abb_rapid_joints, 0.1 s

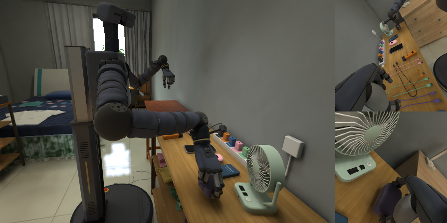R joints 4 74 -21 113 35 -98 112, 387 -516 48, -6 0 -100, 10 -100 0, 72, tips 15 4 125, 23 91 126, 7 92 125, -10 41 57, -22 41 52. L joints 36 58 -5 120 101 -99 -25, 400 269 274, 0 0 -100, -29 96 0, 28, tips 15 -17 124, 15 -76 125, 7 -43 74, -10 -40 66, -21 -39 60. Torso joints 677. Base. Camera 139 -950 442, 21 94 -28, 98 -21 3
T_ROB_R: MoveAbsJ [3.7,73.8,-21.2,112.7,35.4,-98.1,111.5], vmax, fine, tool0;
T_ROB_R: g_MoveTo 72.1;
T_ROB_R: Set_thumb [15.1,4.5,124.7];
T_ROB_R: Set_index [23.5,91.4,125.6];
T_ROB_R: Set_middle [6.8,91.7,125.2];
T_ROB_R: Set_ring [-10.3,41.4,56.7];
T_ROB_R: Set_little [-21.7,41.4,51.7];
T_ROB_L: MoveAbsJ [35.5,58.2,-5.2,120.2,101.5,-99.0,-25.5], vmax, fine, tool0;
T_ROB_L: g_MoveTo 27.6;
T_ROB_L: Set_thumb [15.2,-17.1,124.1];
T_ROB_L: Set_index [14.9,-76.1,125.4];
T_ROB_L: Set_middle [6.5,-43.4,73.7];
T_ROB_L: Set_ring [-9.9,-40.5,66.2];
T_ROB_L: Set_little [-21.1,-39.1,59.7];
Set_torso [677.1];
Set_base [0.0,0.0,0.0];

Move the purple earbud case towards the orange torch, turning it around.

T_ROB_R: MoveAbsJ [3.8,73.9,-21.2,112.8,35.5,-98.3,111.5], vmax, fine, tool0;
T_ROB_R: g_MoveTo 57.3;
T_ROB_R: Set_thumb [17.0,36.6,121.0];
T_ROB_R: Set_index [22.4,74.9,125.8];
T_ROB_R: Set_middle [6.4,73.9,123.2];
T_ROB_R: Set_ring [-10.5,41.6,56.6];
T_ROB_R: Set_little [-21.6,42.2,50.8];
T_ROB_L: MoveAbsJ [35.5,58.2,-5.1,120.2,101.5,-99.0,-25.5], vmax, fine, tool0;
T_ROB_L: g_MoveTo 27.8;
T_ROB_L: Set_thumb [15.0,-17.1,124.2];
T_ROB_L: Set_index [14.9,-75.8,125.3];
T_ROB_L: Set_middle [6.5,-43.4,73.8];
T_ROB_L: Set_ring [-10.0,-40.7,65.8];
T_ROB_L: Set_little [-20.8,-39.1,59.8];
